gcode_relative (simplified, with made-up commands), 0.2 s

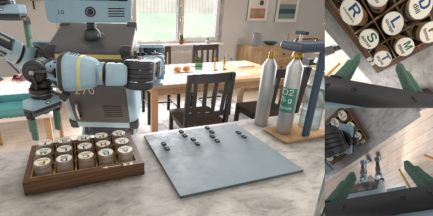R 345 -199 390, 0 0 -100, 0 -100 0, 110. L 429 -82 114, 0 0 -100, 91 -42 0, 82. Base. Camera 1223 327 505, -94 -3 -35, -3 100 1

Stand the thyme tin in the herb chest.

T2 G91 G1 X-22.9 Y20.8 Z27.3 A0.0 B0.0 C0.0 S85.3
